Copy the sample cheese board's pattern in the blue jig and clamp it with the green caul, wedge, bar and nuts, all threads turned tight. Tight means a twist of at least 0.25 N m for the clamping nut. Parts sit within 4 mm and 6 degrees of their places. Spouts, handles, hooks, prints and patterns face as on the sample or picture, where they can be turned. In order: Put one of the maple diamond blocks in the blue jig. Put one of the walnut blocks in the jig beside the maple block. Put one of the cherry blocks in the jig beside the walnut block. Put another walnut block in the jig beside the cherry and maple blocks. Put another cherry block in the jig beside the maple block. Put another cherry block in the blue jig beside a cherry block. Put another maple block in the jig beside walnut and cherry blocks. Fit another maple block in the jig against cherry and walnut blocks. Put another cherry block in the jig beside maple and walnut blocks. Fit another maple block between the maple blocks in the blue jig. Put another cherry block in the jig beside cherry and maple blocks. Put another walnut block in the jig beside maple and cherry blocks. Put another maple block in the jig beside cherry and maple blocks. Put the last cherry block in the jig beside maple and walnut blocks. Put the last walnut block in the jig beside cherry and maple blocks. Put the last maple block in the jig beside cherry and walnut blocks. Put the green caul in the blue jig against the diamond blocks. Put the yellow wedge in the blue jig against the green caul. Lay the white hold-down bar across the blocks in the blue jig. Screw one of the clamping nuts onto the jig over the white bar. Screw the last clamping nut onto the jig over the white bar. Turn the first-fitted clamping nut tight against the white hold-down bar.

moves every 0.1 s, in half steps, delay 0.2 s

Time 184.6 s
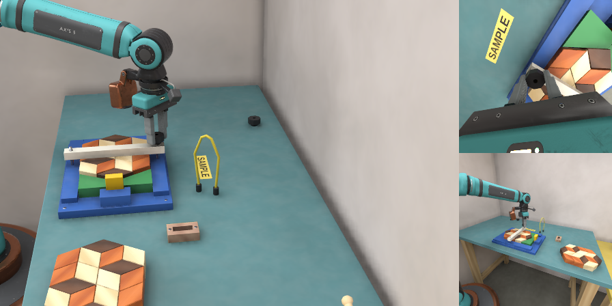C527 R453673608500600500442500419033

R498504501500516500500
R498504501499536498500
R498504501499572498500
R498504501499606498500
R497504500500630500500
R497504500500644500500
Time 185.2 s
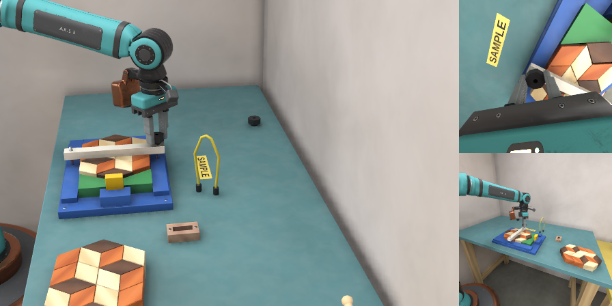C527 R453673608500600500431500428033

R497504501500648500500
R497504501500650500500
R498504502500650498500
R498504500500652498500
R498504501499652498500
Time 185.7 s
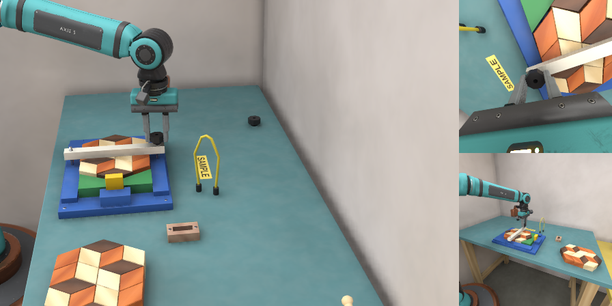C527 R453673608500600500400500508033

R498504501499652498500
R498504501499650498500
R497504500500650497500
R497504501501650498500
R497504501501650498500
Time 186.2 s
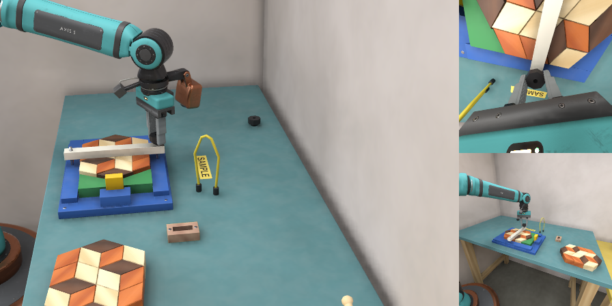C527 R453673608500600499451500587033

R498504500500650498500
R498502500500650498500
R498502501499652498500
R498502501499652498500
R498502501499652498500
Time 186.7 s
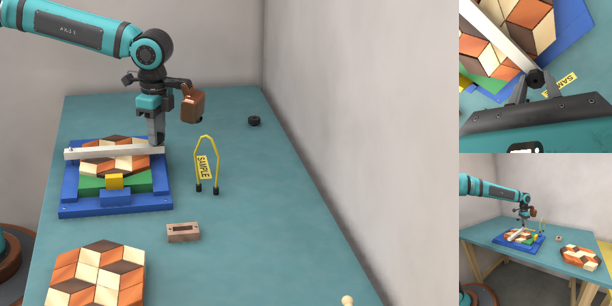C527 R453673608500600500544500590033

R499502502498650499500
R497502501499650497500
R497502501499650497500
R498502500498650498500
R498502500498650498500
